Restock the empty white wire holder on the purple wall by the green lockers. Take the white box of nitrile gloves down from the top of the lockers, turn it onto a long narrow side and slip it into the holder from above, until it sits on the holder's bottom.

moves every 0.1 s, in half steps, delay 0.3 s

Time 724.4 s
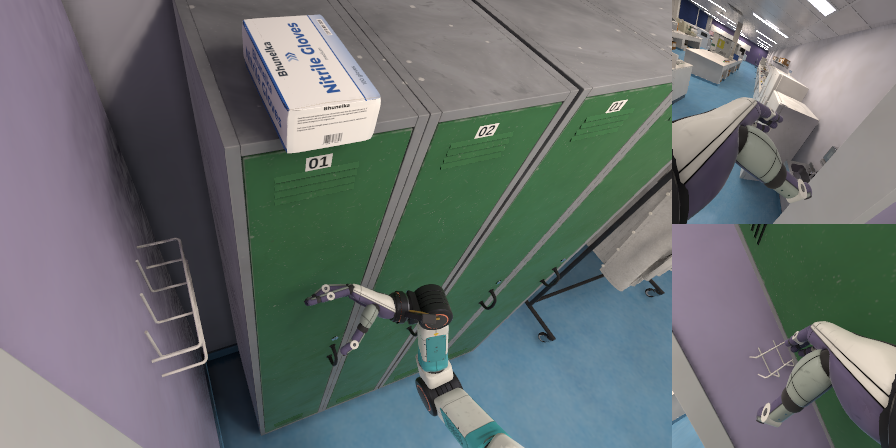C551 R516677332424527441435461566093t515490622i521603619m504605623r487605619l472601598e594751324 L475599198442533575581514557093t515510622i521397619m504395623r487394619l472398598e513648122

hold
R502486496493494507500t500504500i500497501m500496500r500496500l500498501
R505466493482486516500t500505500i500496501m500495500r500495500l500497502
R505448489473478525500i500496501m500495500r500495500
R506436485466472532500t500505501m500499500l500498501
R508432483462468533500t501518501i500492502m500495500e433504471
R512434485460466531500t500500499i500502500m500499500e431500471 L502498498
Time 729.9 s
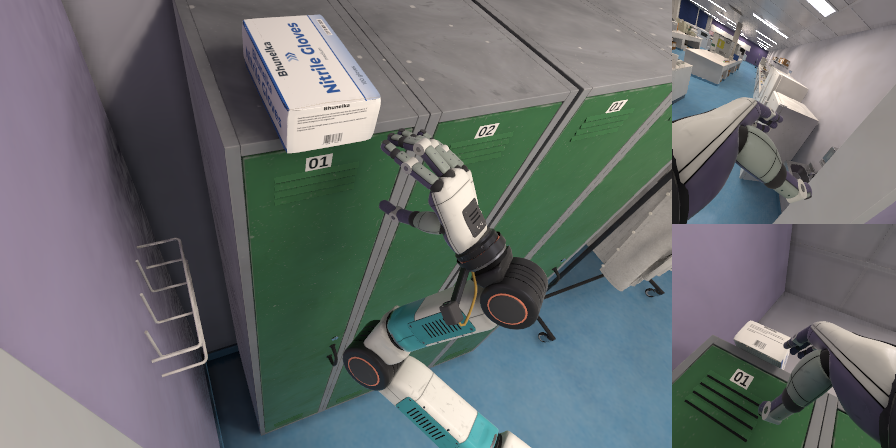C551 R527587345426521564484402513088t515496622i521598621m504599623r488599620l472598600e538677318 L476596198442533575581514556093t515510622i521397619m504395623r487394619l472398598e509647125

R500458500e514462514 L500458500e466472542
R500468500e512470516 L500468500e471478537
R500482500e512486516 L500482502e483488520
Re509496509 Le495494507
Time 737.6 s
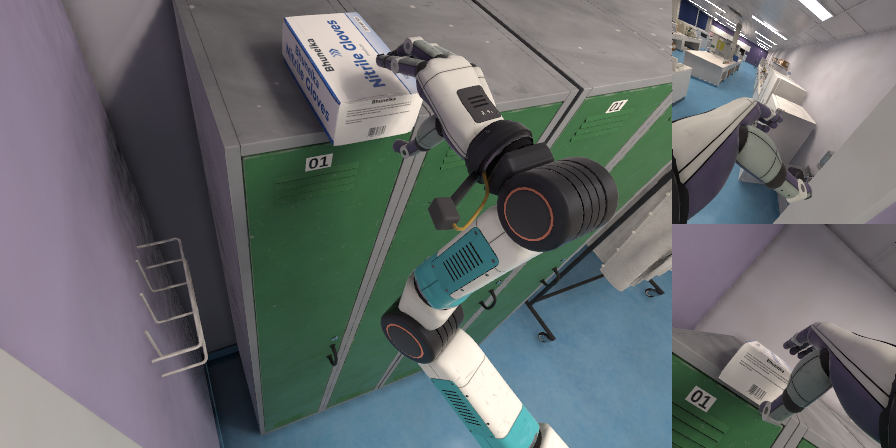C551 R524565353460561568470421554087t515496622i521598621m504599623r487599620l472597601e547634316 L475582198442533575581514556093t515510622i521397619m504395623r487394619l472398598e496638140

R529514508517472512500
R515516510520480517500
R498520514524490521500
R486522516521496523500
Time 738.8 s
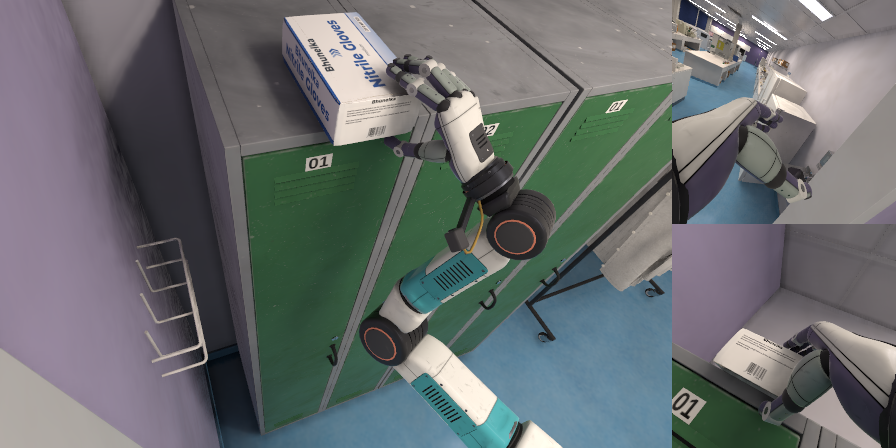C551 R526572361427521565484402514087t515496622i521598621m504599623r487599620l472598601e544664325 L475582198442533575581514556093t515510622i521397619m504395623r487394619l472398598e496638140

Rt500505500i500495501m500496499r500496500l500499501
Rt500509500i500492501m500493499r500492500l500496502
Rt500510500i500492502m500490500r500490500
Rt500511500i500492501m500490500r500490500l500494503
Rt500509500i500491501m500489500r500490500l500493503
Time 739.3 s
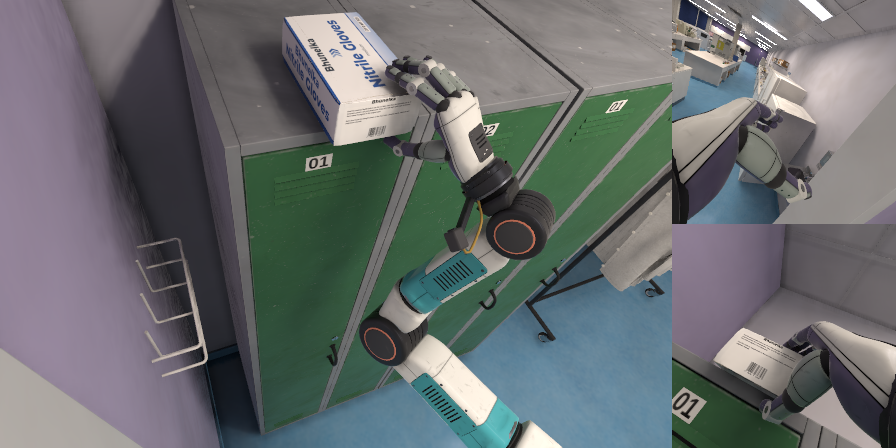C551 R526572361427521565484402514081t515500622i521594621m504596623r487596620l472597601e544664325 L475582198442533575581514556093t515510622i521397619m504395623r487394619l472398598e496638140

Rt500506500i499492500m500499500r500495500l500491503
Rt501524498i499485500m500497500r500498500
Rt503541491i499477499m500492499r500496500
Rt504543489i499475498m500490499r500495500
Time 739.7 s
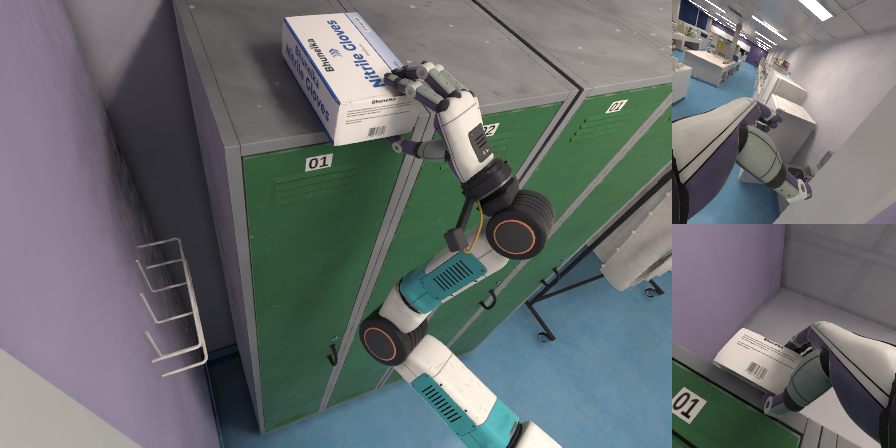C551 R526572361427521565484402514064t515507622i521586623m504586623r487585620l472589604e544664325 L475582198442533575581514557093t515510622i521397619m504395623r487394619l472398598e496638140

R500498498500502502500t504545486i499471496m500486498l500499500
R491498491500510502500i500470496r501494499l501496501
R480496481500520500500
R469496472500528500500t504543487 L500500498
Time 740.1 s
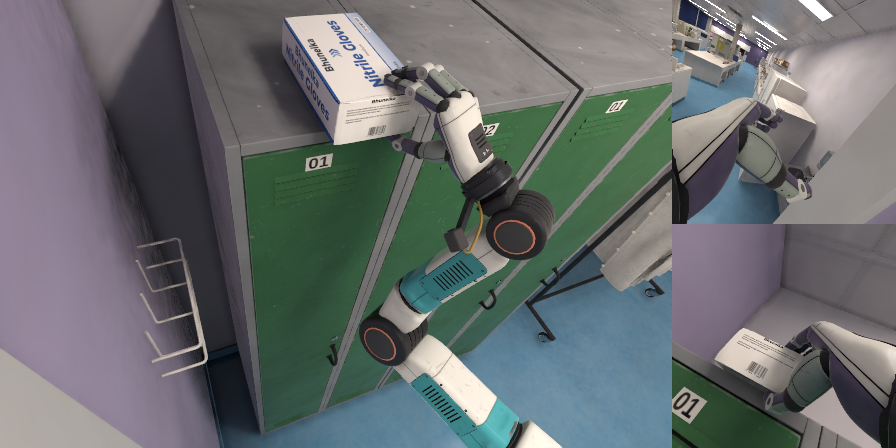C551 R526572361427521565484402514061t515510622i521585623m504586623r487585620l472584606e544664325 L475582198442533575581514557093t515510622i521397619m504395623r487394619l472398598e496638140

R466496467500534500500t503540488i499473497m500488498r500494500
R464496467500536500500t503537490i499475497m500489498
R466496469502536500500t503534491i499477498m500490498
R464498467502534500500t503532492i499478498m500491498r500495500
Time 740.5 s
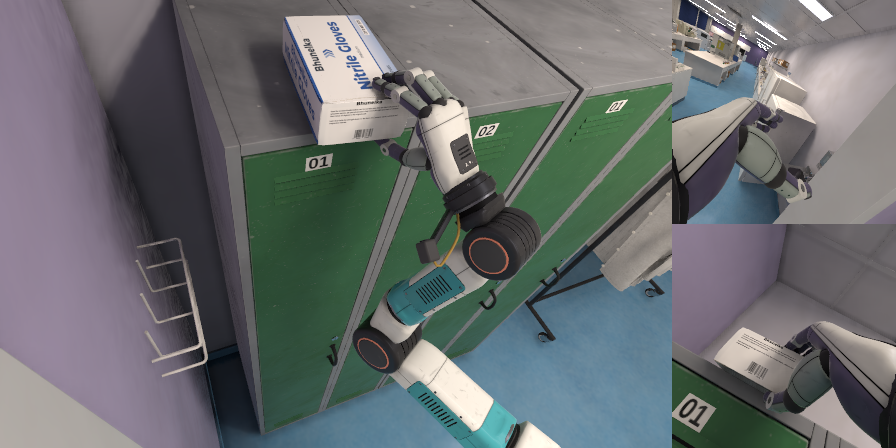C551 R521572357439521576487402517060t515509623i522584623m504585623r488585619l473580607e541665322 L475582198442533574581514557093t515510622i521397619m504395623r487394619l472398598e496638140

R462498467500534500500t502530493i499480498m500492499r500496500
R460496465500536500500t502528494m500493499e490490485
R460496463502536502500t502527494i499481499e500484498
R460498467502534502500t502526495i499482499r500496500e500476496
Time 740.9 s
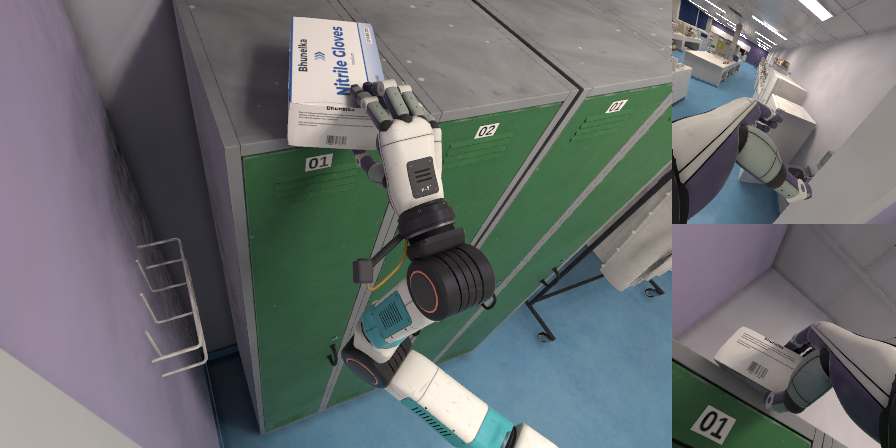C551 R513572351462521590492402520061t515509623i522585623m504585623r488585619l473580607e536666316 L475582198442533574581514557093t515510622i521397619m504395623r487394619l472398598e496638140

R458498466500534500500t502524495m500493499r500497500e497468490
R456496464500532500500e498458486
R458496463502530500500e496462481
R468498470502524500500t502526495i499481499e491474475
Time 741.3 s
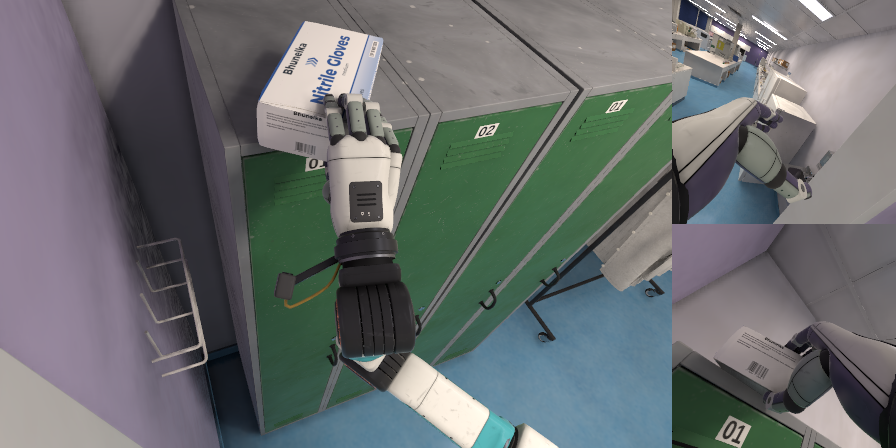C551 R505572344487521597497402521061t515509623i521585623m504586623r487585620l473580607e535663313 L475582198442533575581514557093t515510622i521397619m504395623r487394619l472398598e496638140

R478498479502516502500e489478476
R489498489500508502500t502527494i499480499m500492499r500496500
hold
R502498498502500500500t502528494
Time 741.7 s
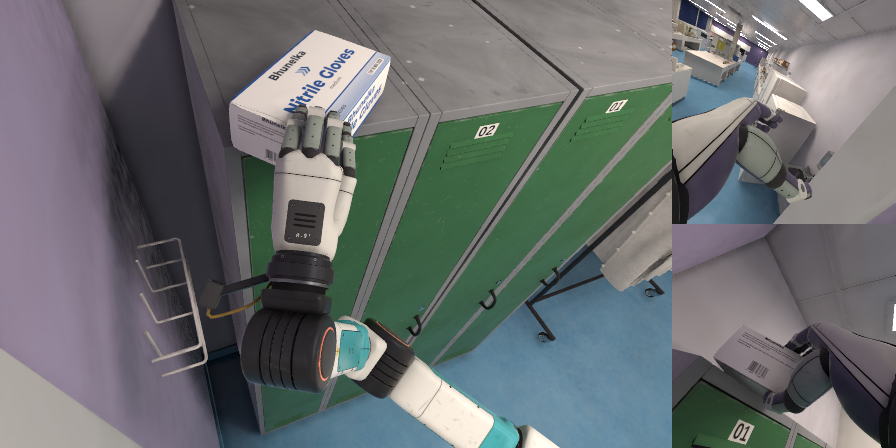C551 R497572337507521598502402521061t515509623i521585623m504586623r487585620l473580607e533655309 L475582198442533575581514557093t515510622i521397619m504395623r487394619l472398598e496638140

Rt502529494i499479499
R502500500500500500500t501522496i499484499m500494499r500497500
R502500500t500508499i500495500m500498500r500499500
R502500500t500499500i500501500m500501500r500501500
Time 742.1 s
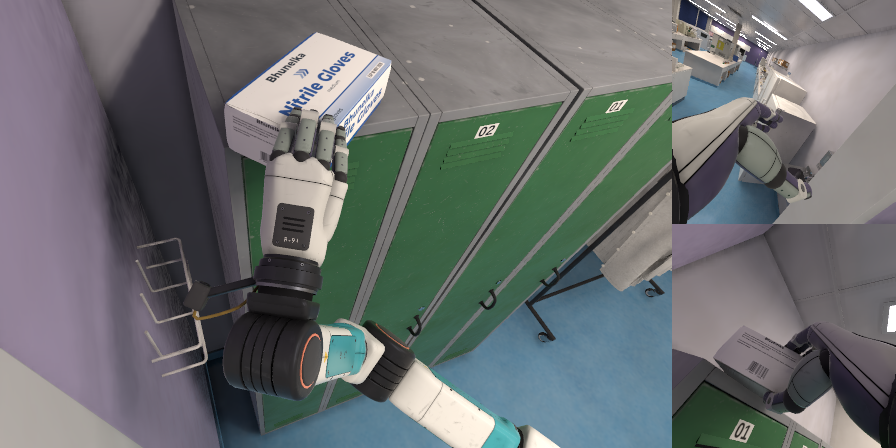C551 R496572336510521597502402520061t515509623i521585623m504586623r487585620l473580607e532653307 L475582198442533575581514556093t515510622i521397619m504395623r487394619l472398598e496638140

R502500500l500501500
Ri500501500m500501500r500501500l500502500
R500500498t501500500i500501500m500501500r500501500
R501500494502500500500t500498500i500503500m500503500r500503500l500503499
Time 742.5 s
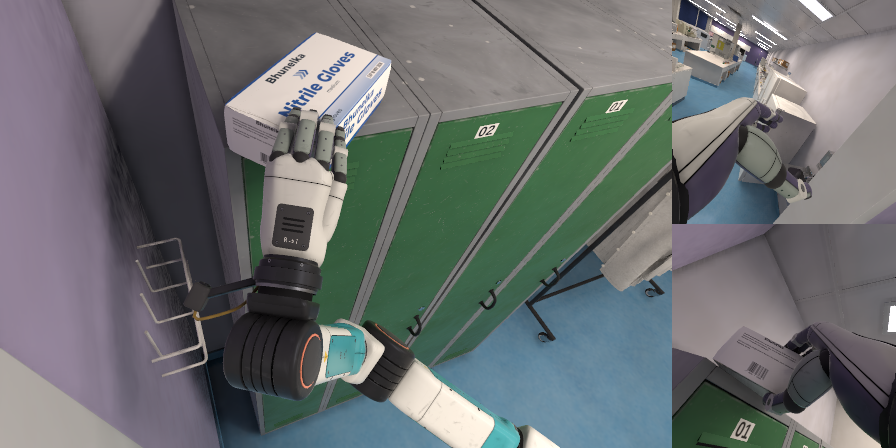C551 R496572336509521597502402521065t515507623i521586623m504587623r487586620l473580607e532653307 L475582198442533575581514557093t515510622i521397619m504395623r487394619l472398598e496638140

R502502482508496499500t500495499i500506499m500506500r500507500l500507498
R506504469514490498500t500492499i500507499m500509500r500509500l500510497
R514504466518482500500t500492499i500508498m500510500r500508500
R524502471518476500500m500506500r500506500l500508497
R536502486514472500500t500498500m500502500l499506497
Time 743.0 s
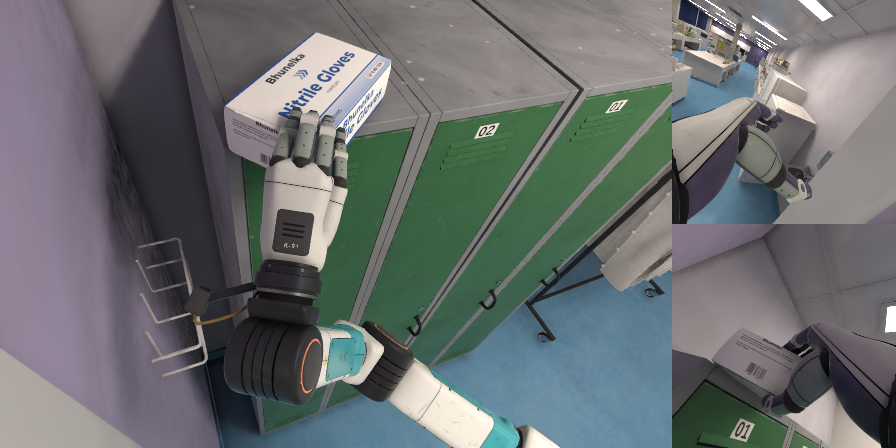C551 R496572334508518598502402518072t515504623i521590623m504590623r487590620l473585606e532655307 L475582198442533575581514557093t515510622i521397619m504395623r487394619l472398598e496638140

R544502502510468501500
R549500512506468503500
R548500518506468503500e531526542
R546498536506468501500e540526549
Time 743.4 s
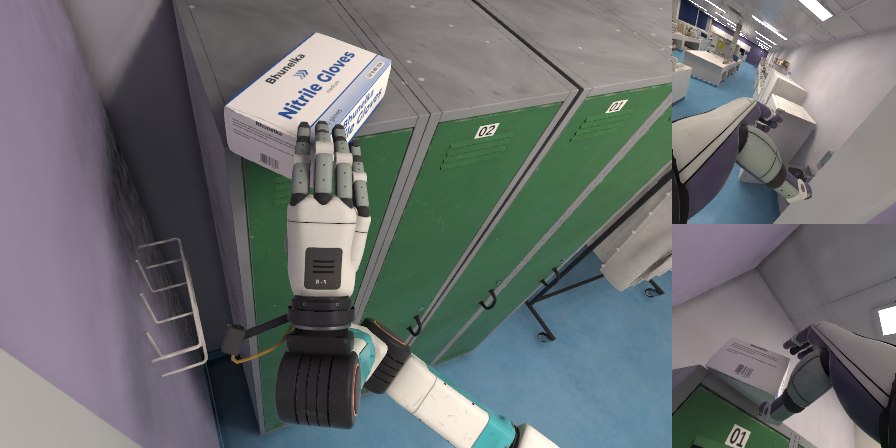C551 R500573328491505599500400505087t515496622i522598621m504599623r487599620l472595602e535663313 L475582198442533575581514556093t515510622i521397619m504395623r487394619l472398598e496638140

R545498558506470501500e548528552
R542498570504472502500e554528553
R534496569504474502500
R507498557504482502500
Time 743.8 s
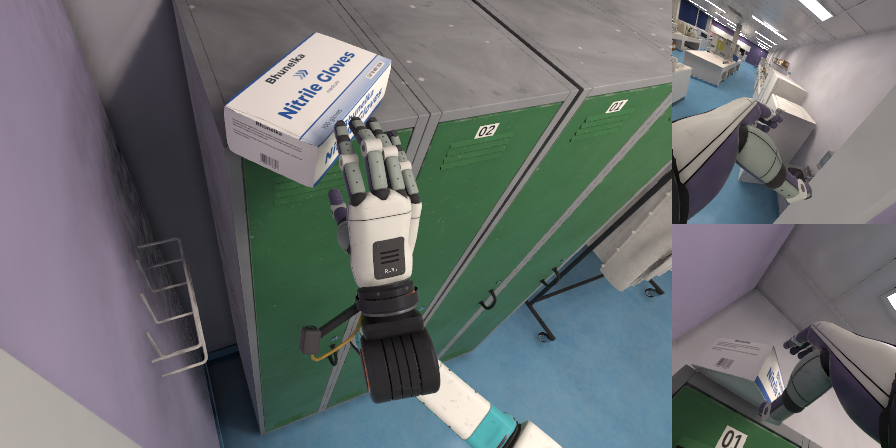C551 R509572333466500594500400500088t515496622i521598621m504599623r487599620l472597601e542669323 L475582198442533575581514556093t515510622i521397619m504395623r487394619l472398598e496638139

R478502546502492502500
R468504532
R473502521
R486500512
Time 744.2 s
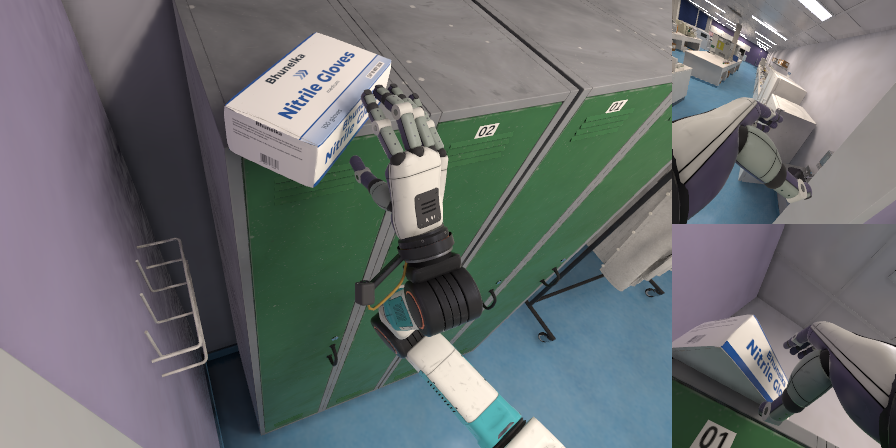C551 R515572347450497586502400497088t515496622i521598621m504599623r487599620l472597601e552675332 L476582199442533575581514556093t515510622i521397619m504395623r487394619l472398598e496638139

hold
hold
hold
hold
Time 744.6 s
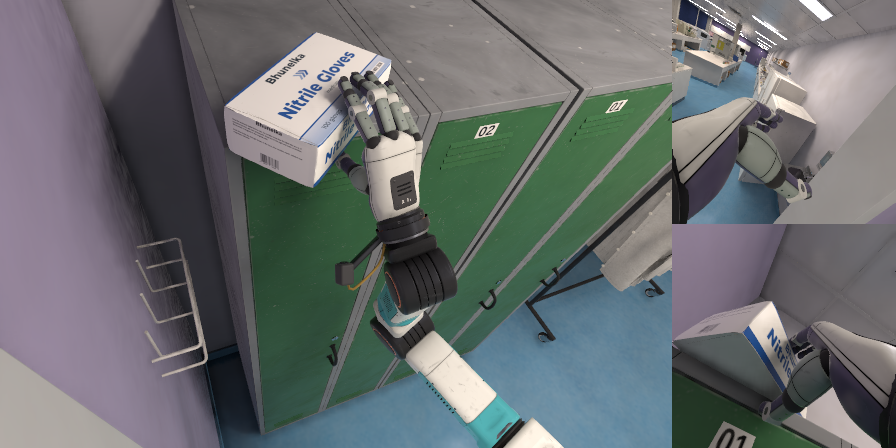C551 R509573352449496586502400497088t515496622i521598621m504599623r487599620l472597601e552676332 L475582198442533575581514557093t515510622i521397619m504395623r487394619l472398598e496638139

hold
Rt500504500i500497501m500497500r500497500l500497501
Rt500507500i500494502m500493500r500494500l500495502
Rt500510500i500491502m500490500r500491500l501493503
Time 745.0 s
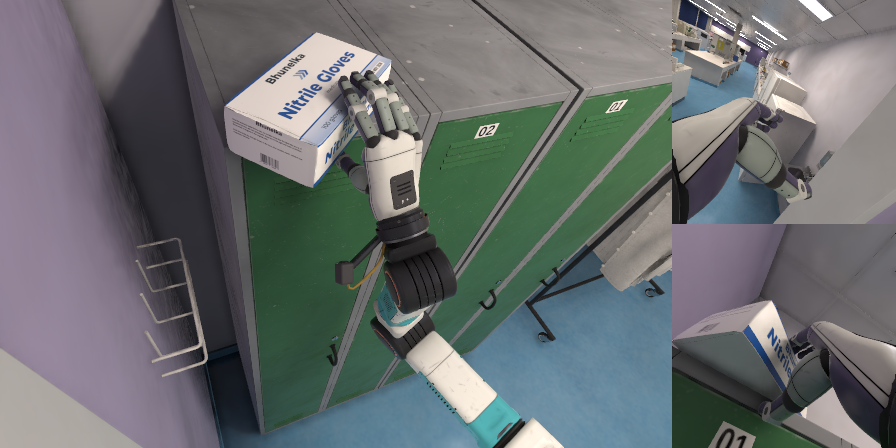C551 R509573352449496586502400497088t515496622i521598621m504599623r487599620l472597601e552676332 L475582198442533575581514557093t515510622i521397619m504395623r487394619l472398598e496638139

Rt500511500i500490501m500489500r500490500l500496502
Rt500510500i500501500m500489500r500489500l500495502
Rt500505500m500495500r500491500l500494502
Rt500497500i500497500m500501500r500496500l500496501
Rt501513499i499481501m500496499r500499500l500495501
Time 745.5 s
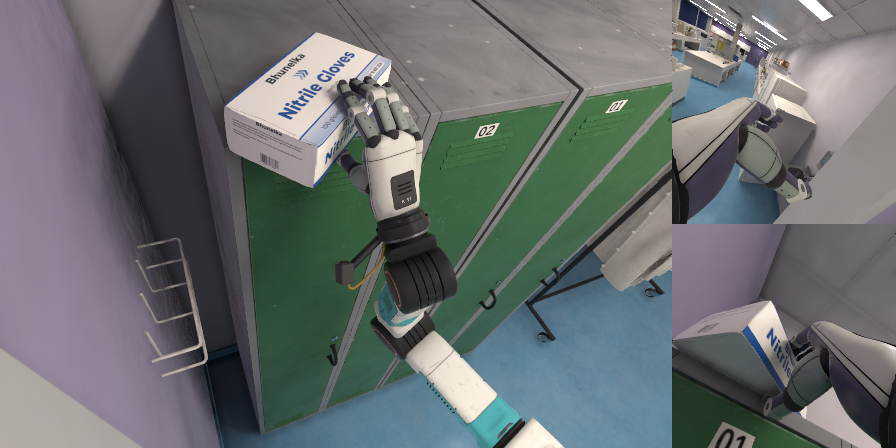C551 R509572352449496586502400497069t515506622i521590623m504588623r487589620l472591604e552676332 L475582198442533575581514557093t515510622i521397619m504395623r487394619l472398598e496638139

Rt502532495i499476501m500490499r501497500
Rt504545488i499477499m500486498r501494499
R502496498m500488498r500494499
R502486496t504547485i499477497m500486497r500493499l501497501
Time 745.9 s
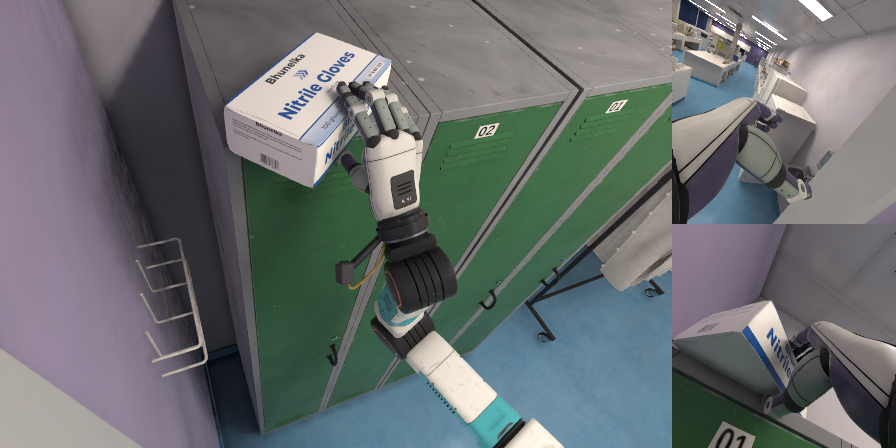C551 R509573352449496586502400497064t515507622i521586623m504585623r487585620l472584606e552676332 L475582198442533575581514556093t515510622i521397619m504395623r487394619l472398598e496638139

R503476494l501496501
R505472491t504545486i500479498m501487498
R505476493t503541488i500482499m501488498
Rt502535490i500485499m501490498r500495500
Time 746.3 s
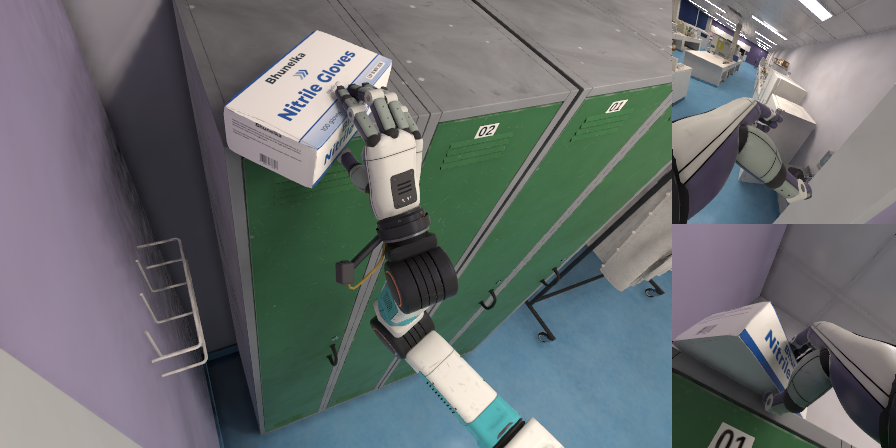C551 R509572352449497586502400497059t515508623i521582623m504582623r487582619l472582606e552675332 L475582198442533575581514556093t515510622i521397619m504395623r487394619l472398598e496638139

Rt500530493i500487500m500491499
Rt500526494i500489500m500492499r500496500
Rt499523495i500490500m500492499
R501492480502496498500t499521496i500490500m500493499r500496500
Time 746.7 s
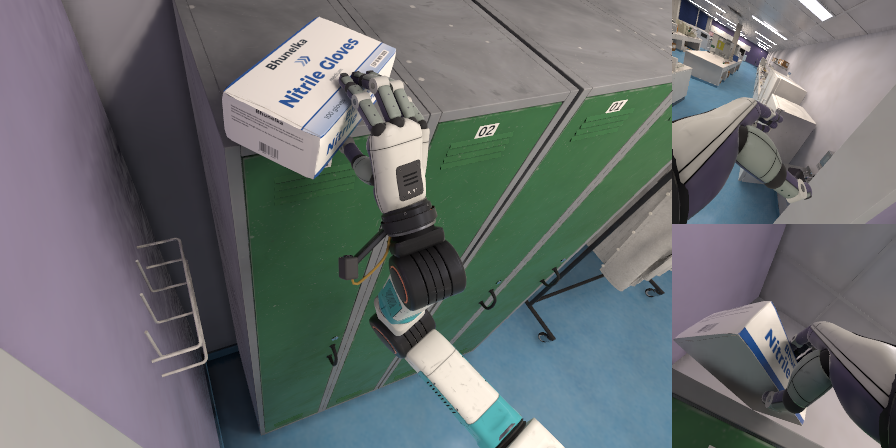C551 R509568351449497586502400497059t516509623i521583623m504583623r487583619l473578607e550671331 L475582198442533575581514557093t515510622i521397619m504395623r487394619l472398598e496638139

R498482449503492490500
R494474419506490481500t500524495i500490500
R489474396507486475500t501527495i500489500m500492499e488438482
R484480387506484470500t501529494i500488500m501491499e483434474
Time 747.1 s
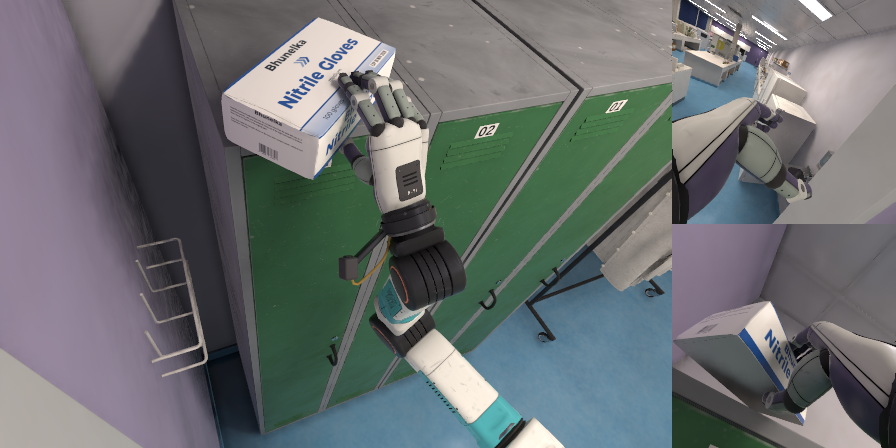C551 R509568350448497585501400497060t515508623i521584623m504583623r487583619l473578607e550671331 L475582198442533575581514556093t515510622i521397619m504395623r487394619l472398598e496638139

R484488387506484469500i500487500
R480500391506482465500
R473512396507482463500t501530493
R463526411505482460500t501531493
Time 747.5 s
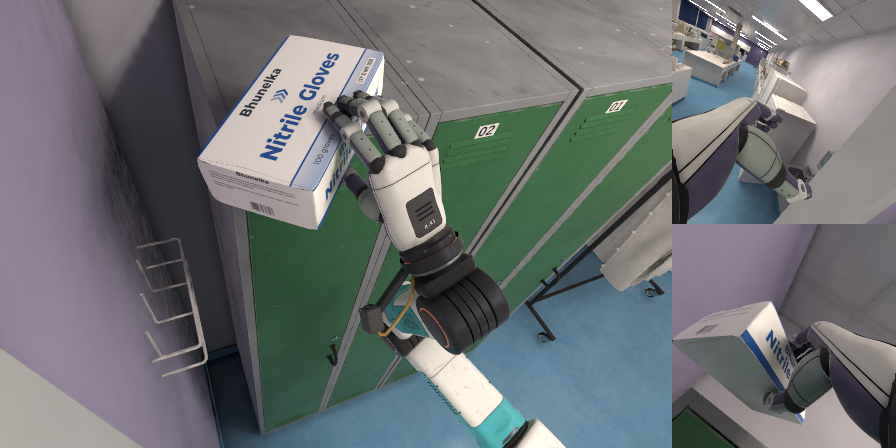C551 R506563329440505580482402493060t515508623i521583623m504583623r487583619l473578607e547659327 L475582198442533575581514557093t515510622i521397619m504395623r487394619l472398598e496638140

R456544436503482458500
R450560462501482458500t501532492i499486499m499490498
R437572486499482460500
R427580503499482460500
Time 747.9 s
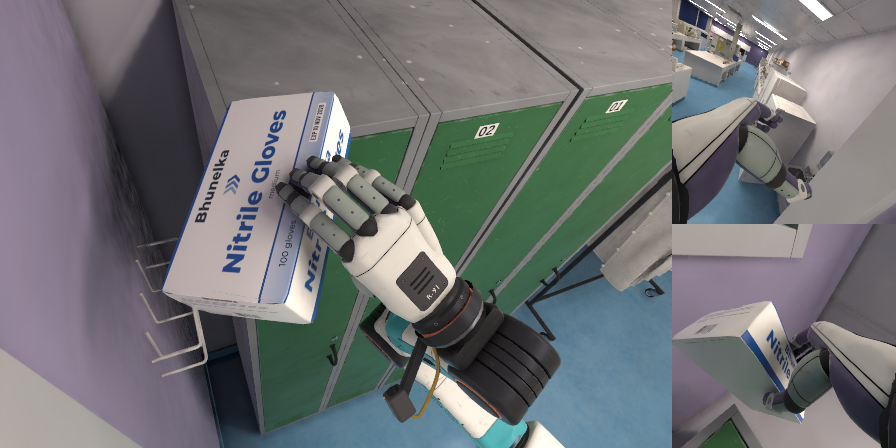C551 R498567307434520572456412484060t515508623i522583623m505583623r487584620l473578607e542648318 L475582199442533575581514556093t515510622i521397619m504395623r487394619l472398598e496638140

R426584513499482460500t501530493i500487500
R431582522499484462500t500528494i500488500m500491499
R438578530499486464500t500526495i500488500
R442574543498488468500
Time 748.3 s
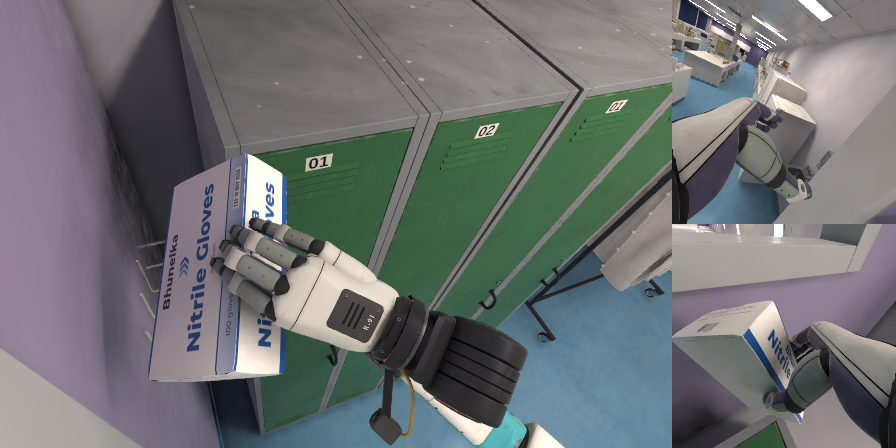C551 R485584302435542564432430476060t515509623i521583623m504583623r487584620l473578607e539651315 L475582198442533575581514556093t515510622i521397619m504395623r487394619l472398598e496638140

R442574557496490469500
R441576565496492469500 L498500504
R445572566498494471500t498527494
R448568564497494473500
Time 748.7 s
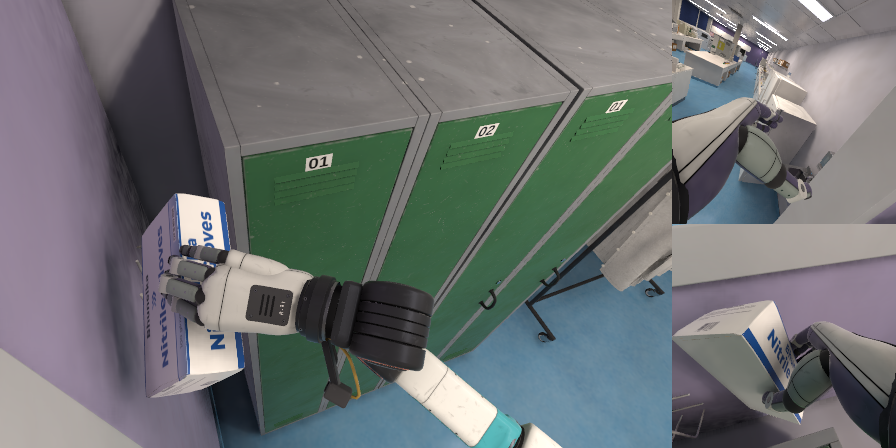C551 R470603308443560556418452469060t516509623i521584623m504583623r487583620l473578607e537658316 L476582198442533574581514557093t515510622i521397619m504395623r487394619l472398598e496638139

R448566564497494473500
R446564564497496475500
R446562562497498477500
R453552553496498481500
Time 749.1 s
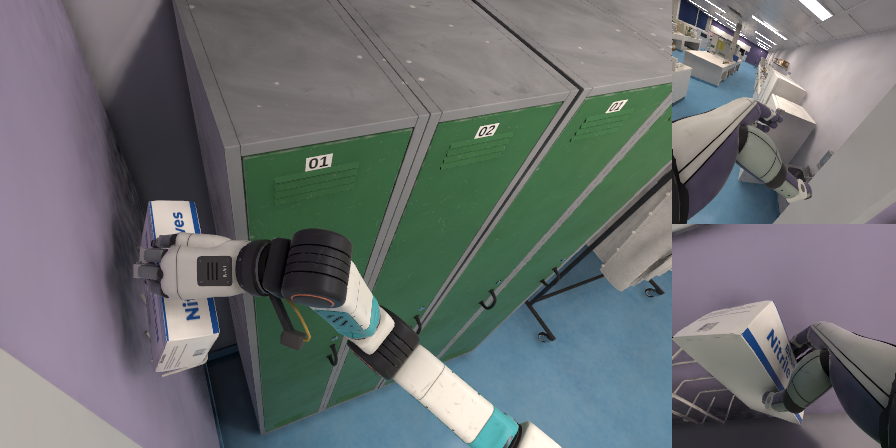C551 R457621323456574551411471465060t516509623i521584623m504583623r487583620l473578607e538660317 L475582198442533575581514556093t515510622i521397619m504395623r487394619l472398598e496638140

R463536538498498486500
R479518522501500492500
R493504507
hold
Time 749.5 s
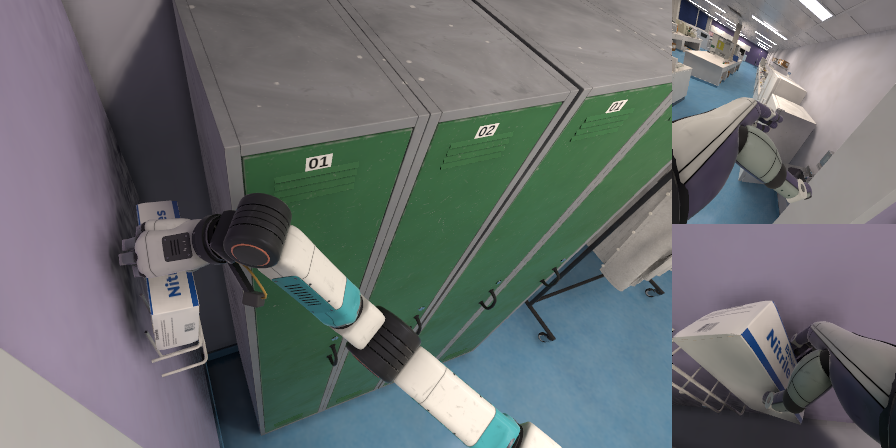C551 R446636336470583547408487463060t516509623i521584623m504583623r487583620l473578607e537655314 L475582198442533575581514556093t515510622i521397619m504395623r487394619l472398598e496638140

R502494498
hold
R502502500
R499518506501502504500
